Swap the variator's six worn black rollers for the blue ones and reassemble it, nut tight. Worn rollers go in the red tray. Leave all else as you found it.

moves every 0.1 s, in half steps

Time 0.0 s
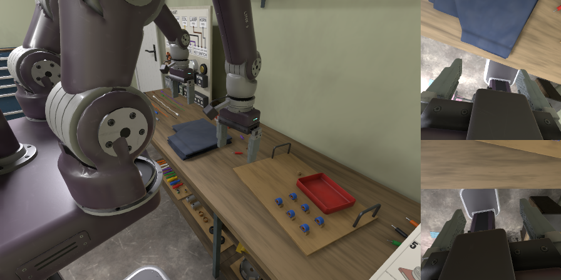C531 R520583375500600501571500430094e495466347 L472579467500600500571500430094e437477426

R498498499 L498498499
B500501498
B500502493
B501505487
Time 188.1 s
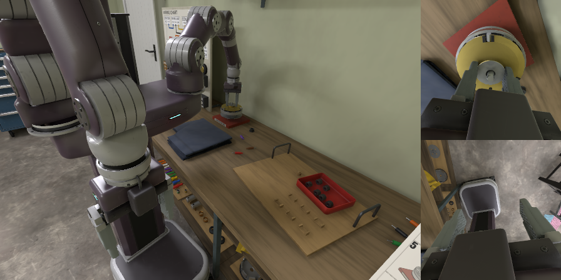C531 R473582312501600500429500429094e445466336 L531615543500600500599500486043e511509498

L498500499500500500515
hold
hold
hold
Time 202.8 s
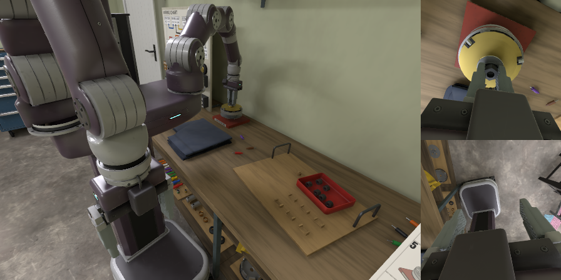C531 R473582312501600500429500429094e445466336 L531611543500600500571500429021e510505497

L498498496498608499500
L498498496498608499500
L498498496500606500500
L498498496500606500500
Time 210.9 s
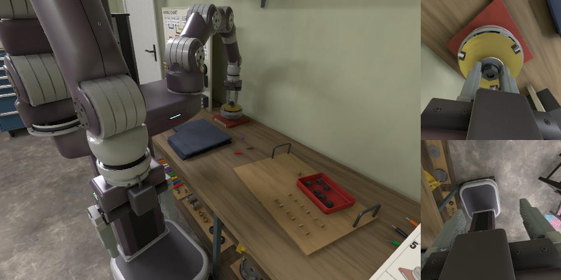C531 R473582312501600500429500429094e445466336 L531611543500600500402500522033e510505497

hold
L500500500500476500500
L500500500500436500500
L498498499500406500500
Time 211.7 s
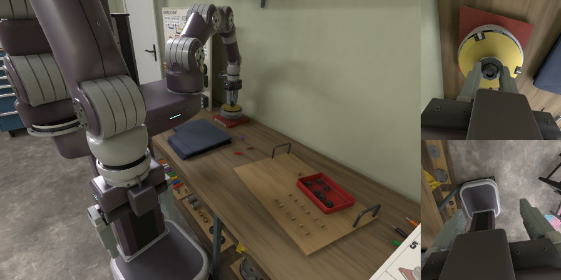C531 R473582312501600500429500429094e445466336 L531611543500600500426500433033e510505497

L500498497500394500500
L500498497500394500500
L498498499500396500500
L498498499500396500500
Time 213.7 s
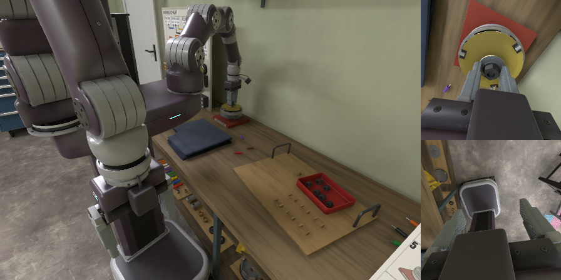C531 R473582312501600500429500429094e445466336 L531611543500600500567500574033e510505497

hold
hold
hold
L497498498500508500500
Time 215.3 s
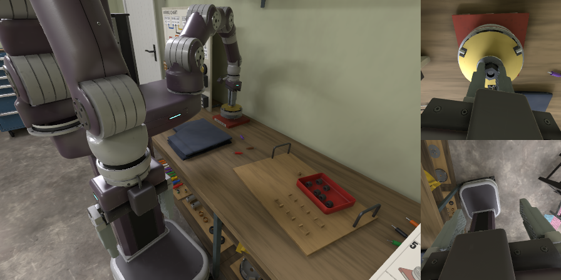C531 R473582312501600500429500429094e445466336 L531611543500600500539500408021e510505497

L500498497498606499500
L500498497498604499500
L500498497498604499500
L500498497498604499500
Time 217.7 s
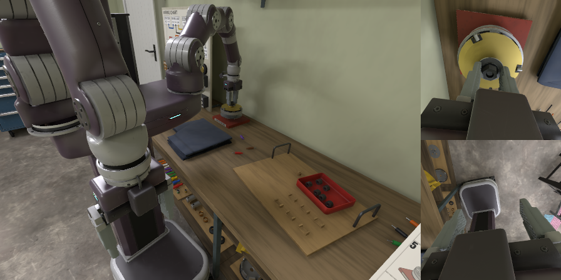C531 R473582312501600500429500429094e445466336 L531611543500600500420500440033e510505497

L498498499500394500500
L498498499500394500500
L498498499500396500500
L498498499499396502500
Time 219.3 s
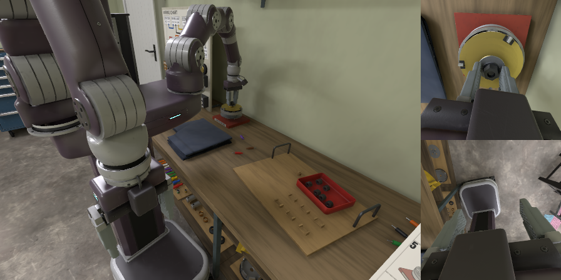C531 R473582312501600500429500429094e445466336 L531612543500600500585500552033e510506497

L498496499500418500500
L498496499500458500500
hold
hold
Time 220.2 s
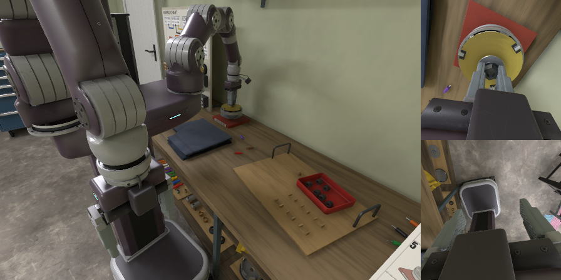C531 R473582312501600500429500429094e445466336 L531611543500600500567500574021e510505497

L498500496500522500500
L498500496500564500500
L498500496500594500500
L498500496500604500500
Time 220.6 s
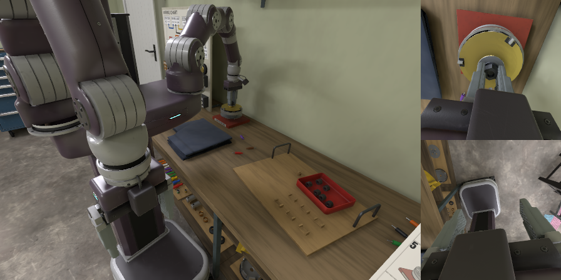C531 R473582312501600500429500429094e445466336 L531611543500600500586500552021e510505497

L500500497500606500500
L500500497500606500500
L500500497500606500500
L500500497500606500500
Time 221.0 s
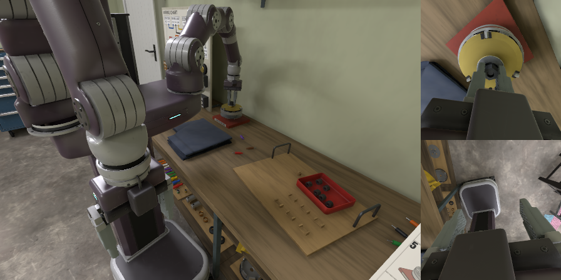C531 R473582312501600500429500429094e445466336 L531611543500600500595500469021e511505497

L500500497498606499500
L500500497498604499500
L500500497498604499500
L500500497498606499500
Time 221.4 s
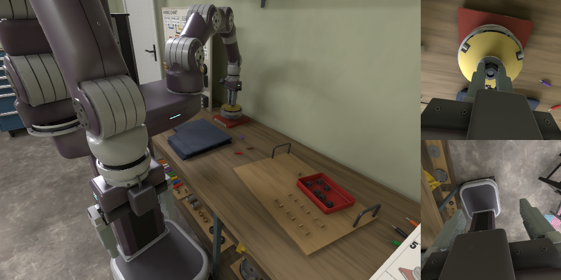C531 R473582312501600500429500429094e445466336 L531611543500600500548500412021e511506497

L500500497498606499500
L500500497498604499500
L500500497498604499500
L500500497498604499500
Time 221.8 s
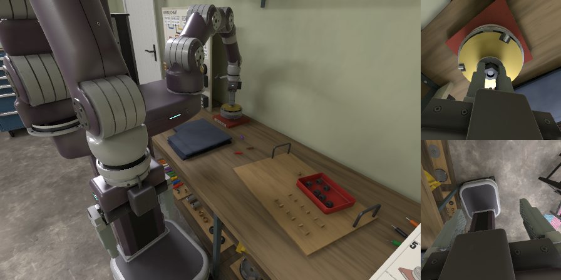C531 R473582312501600500429500429094e445466336 L531611543500600500483500401021e511506497

L500500497498604499500
L498500496498604499500
L498500496498606499500
L498500496498606499500
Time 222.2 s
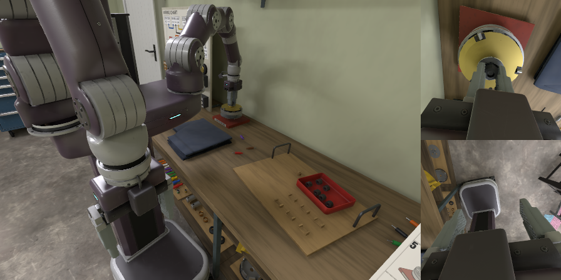C531 R473582312501600500429500429094e445466336 L531611543500600500420500440021e510505497

L498500496498604499500
L498500496498604499500
L498500496498582499500
L498498496498542499500
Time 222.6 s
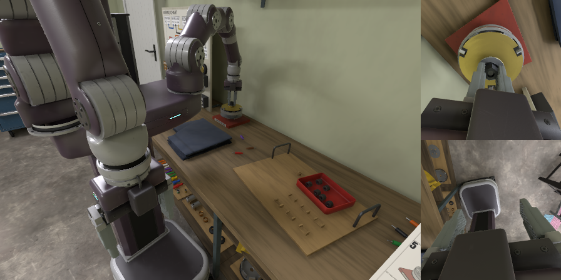C531 R473582312501600500429500429094e445466336 L531611543500600501401500511021e510505497

hold
hold
L498498496498500499512
hold
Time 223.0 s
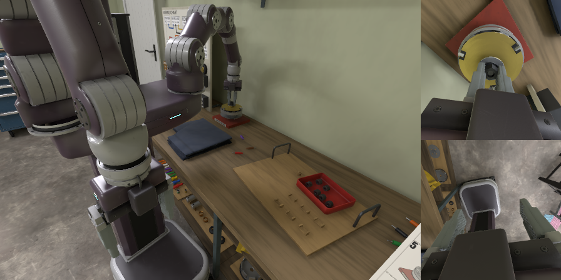C531 R473582312501600500429500429094e445466336 L531612543500600500402500522030e510505497

L498498499500498500500
L500498500
L500498500500492500500
L500498500500458500500
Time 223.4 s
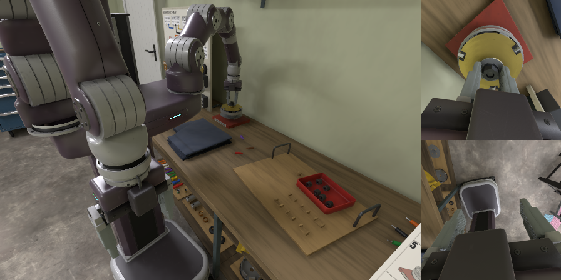C531 R473582312501600500429500429094e445466336 L531612543500600500402500520033e510506497

L498498499500420500500
L500498497500398500500
L498498499500394500500
L498498499500396500500
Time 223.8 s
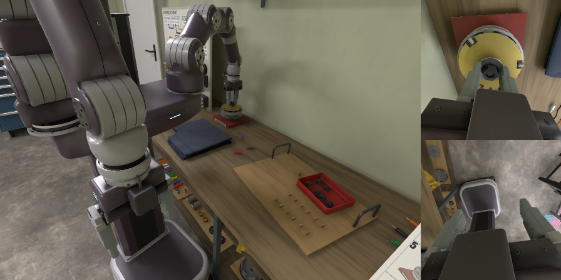C531 R473582312501600500429500429094e445466336 L531612543500600500410500456033e510506497

L498498499500396500500
L500498497500396500500
L500498497500394500500
L498498499500394500500
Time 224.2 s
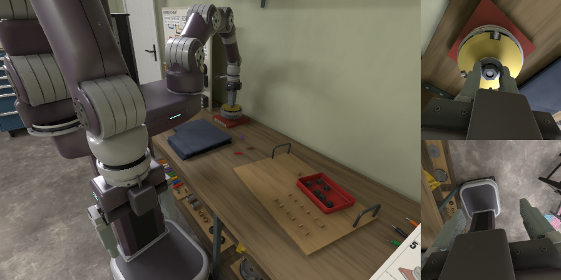C531 R473582312501600500429500429094e445466336 L531612543500600500466500406033e510506497

L498498499500396500500
L498498499499396502500
L498498499499396502500
L500498500500396500500
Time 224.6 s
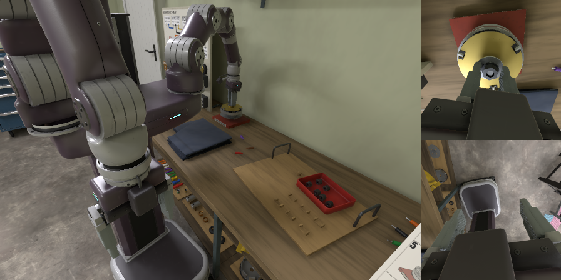C531 R473582312501600500429500429094e445466336 L531612543500600500540500408033e510506497

L500498497500394500500
L500496497500394500500
L498498499500396500500
L498498499500396500500
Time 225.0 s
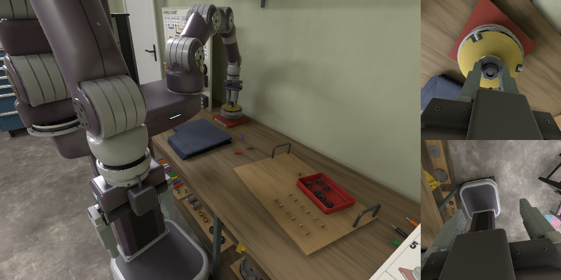C531 R473582312501600500429500429094e445466336 L531612543500600500592500461033e510506497

L498498499500396500500
L498498499500396500500
L500498497500396500500
L500498497500394500500
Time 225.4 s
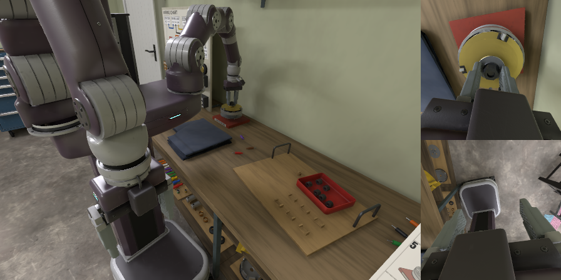C531 R473582312501600500429500429094e445466336 L531612543500600500597500526033e510506497

L498498499500402500500
L498498499500438500500
L498498499500476500500
hold
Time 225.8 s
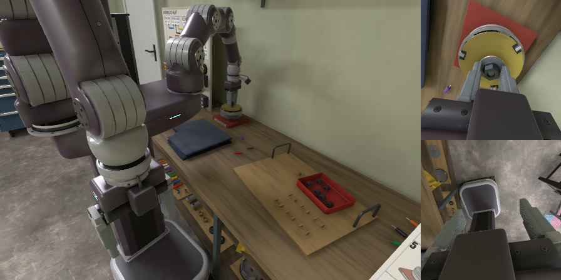C531 R473582312501600500429500429094e445466336 L531612543500600500567500574033e510506497

hold
L498498499500500500467
hold
hold
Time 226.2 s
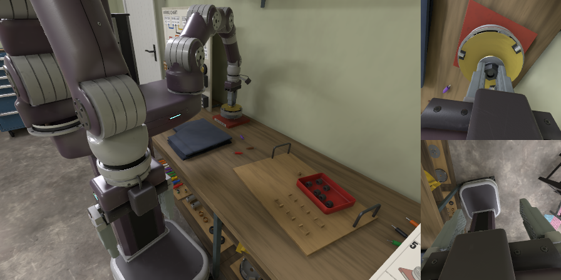C531 R473582312501600500429500429094e445466336 L531612543500600500567500574021e510506497

hold
L498498496500508500500
L498498496500544500500
L498498496500584500500
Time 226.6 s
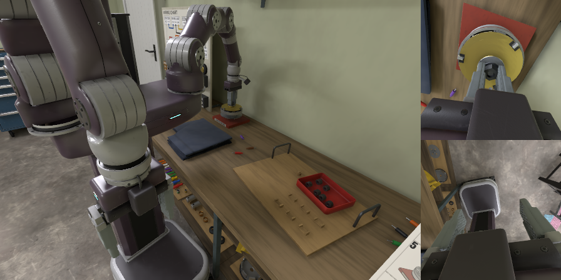C531 R473582312501600500429500429094e445466336 L531612543500600500581500559021e510506497

L498498496500606500500
L498498496500610500500
L500498497500610500500
L500498497500610500500
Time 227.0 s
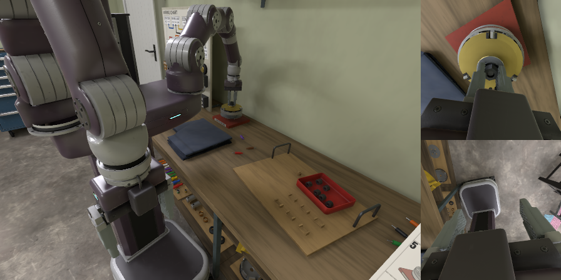C531 R473582312501600500429500429094e445466336 L531612543500600500599500484021e510506497

L498498496500610500500
L498498496500610500500
L498498496498610499500
L498498496498608499500
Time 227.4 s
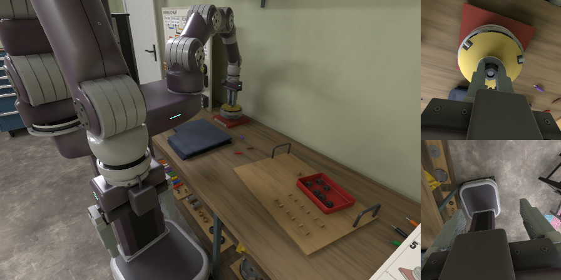C531 R473582312501600500429500429094e445466336 L531612543500600500566500425021e510506497

L498498496498608499500
L498498496498610499500
L500498497498610499500
L500498497498608499500
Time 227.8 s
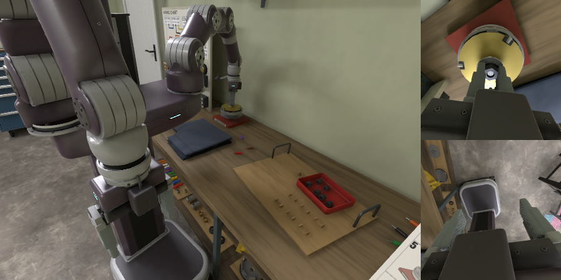C531 R473582312501600500429500429094e445466336 L531612543500600500483500401021e510506497

L498498496498608499500
L498498496498606499500
L498498496498592499500
L498498496498578499500
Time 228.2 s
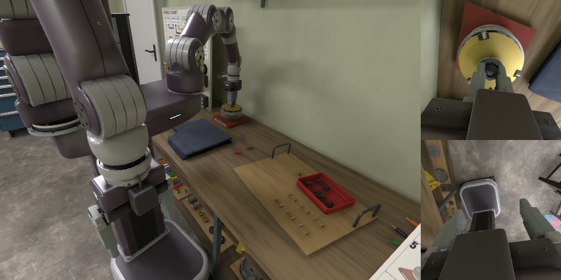C531 R473582312501600500429500429094e445466336 L531612543500600500423500436021e510506497

L498498496500570500500
L498498496500568500500
L498498496500568500500
L498498496500564500500
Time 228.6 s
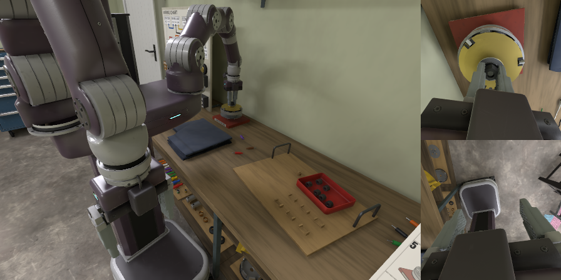C531 R473582312501600500429500429094e445466336 L531612543500600500402500479021e510506497

L498498496500542500500
hold
hold
hold
L500498497500504500540
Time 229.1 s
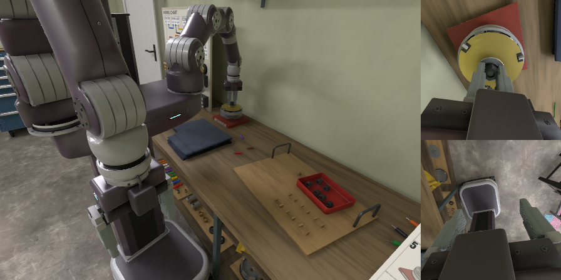C531 R473582312501600500429500429094e445466336 L531612543500600501401500490021e510506497

L500498497500504500540
L498498499500504500540
L498498499500502500533
hold
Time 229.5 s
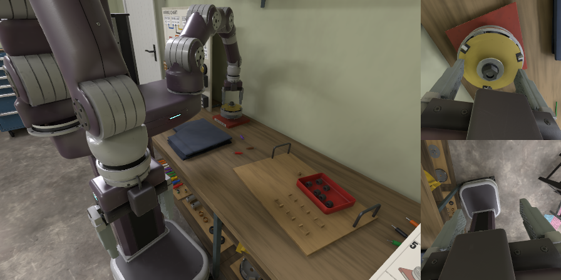C531 R473582312501600500429500430094e445466336 L531612543500600500400500492094e510506497

hold
L498484499500498500500
L498462499500494500500
L498438496500486500500
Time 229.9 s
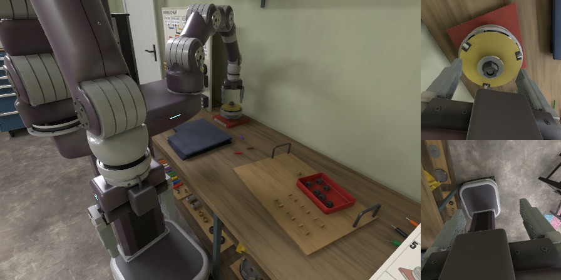C531 R473582312501600500429500429094e445466336 L531609543500600500400500490094e510503496

L496420489500474500500
L489418474500466500500
L481430456498464499500
L472448437497464500500
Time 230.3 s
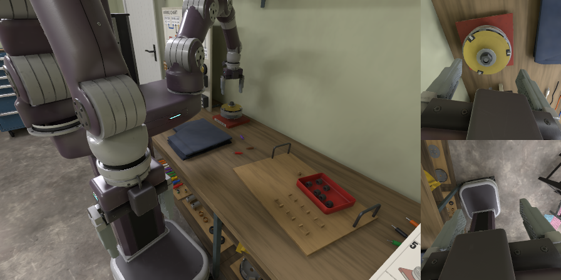C531 R473582312501600500429500429094e445466336 L529595539500600501404501472094e507489490

L466466422497464500500
L466480425499470502500
L472488440499478502500
L483492463497486500500
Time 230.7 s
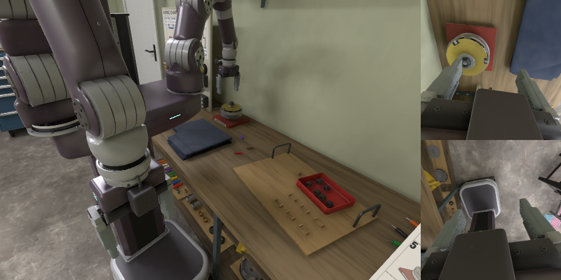C531 R473582312501600500429500430094e445466336 L522588524500600501414501450094e503479481

hold
hold
hold
hold
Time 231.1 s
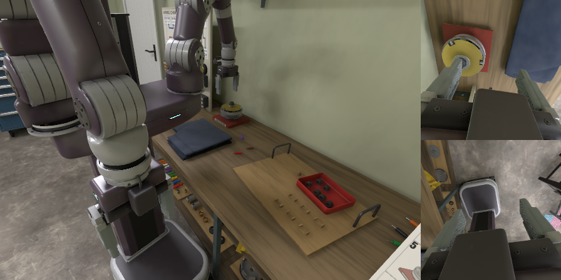C531 R473582312501600500429500429094e445466336 L522588522500600500415500447094e503478481

hold
hold
hold
hold
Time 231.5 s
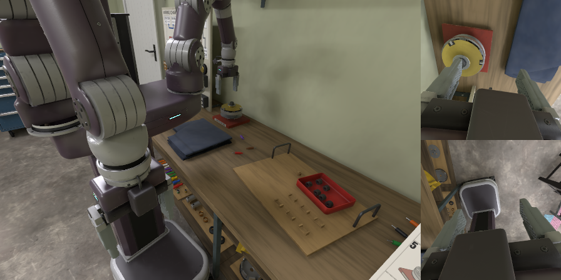C531 R473582312501600500429500429094e445466336 L522588522500600500415500447094e503478481

hold
hold
hold
hold
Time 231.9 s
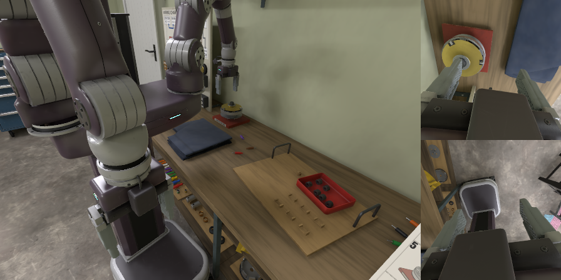C531 R473582312501600500429500429094e445466336 L522588522500600500415500447094e503478481

done
